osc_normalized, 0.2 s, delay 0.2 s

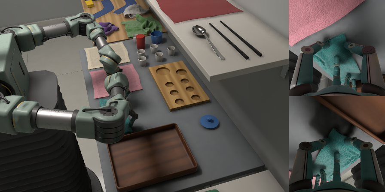R 449 -88 20, 0 0 -100, -100 0 0, 44, tips 0 -30 147, 26 15 146, -26 15 146. L 455 84 21, 0 0 -100, 100 0 0, 45, tips 0 31 146, 26 -15 146, -26 -15 147. Base. Camera 374 -932 899, 16 74 -65, 96 -26 -6

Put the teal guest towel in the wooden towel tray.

[0.000, 0.000, 0.000, 0.000, 0.000, 0.000, 0.38, 0.000, 0.000, 0.000, 0.000, 0.000, 0.000, 0.000, 0.000, 0.000, 0.003, 0.000, -0.005, 0.000, 0.000, 0.000, 0.65, 0.000, -0.014, -0.006, -0.014, 0.015, -0.013, 0.013, 0.008, -0.013, 0.000, 0.000, 0.000]
